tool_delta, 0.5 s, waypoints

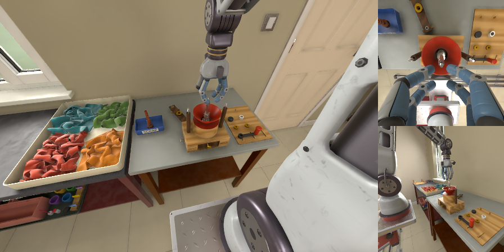R 86 297 434, 0 100 0, 97 0 24, 22, tips 18 -19 147, 18 19 147, -18 19 147, -18 -19 147. Camera 583, 0 73 68, 100 0 0

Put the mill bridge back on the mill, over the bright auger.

R526488489500500492535t501481500i500519500m500520500r500481500
